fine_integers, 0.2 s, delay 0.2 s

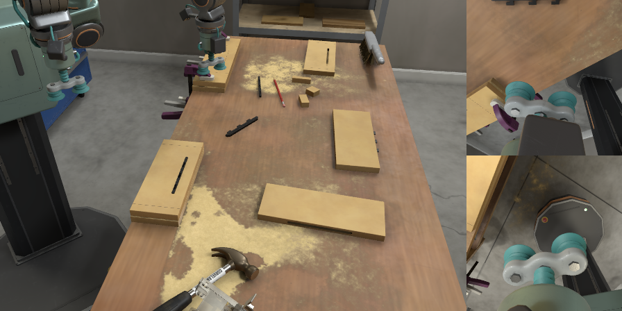R 450 85 235, 0 0 -100, 0 -100 0, 40. L 381 458 150, 1 0 -100, -9 -100 0, 40. Camera 1227 -99 642, -64 47 -60, 59 80 0
44981,8497,23534,-31414,-1,-16,4000,38125,45776,14975,31378,-1374,109,4000

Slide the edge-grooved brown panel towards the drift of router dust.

45047,8506,23482,-31415,-2,2,4000,48192,44238,12735,31019,-4615,512,4000
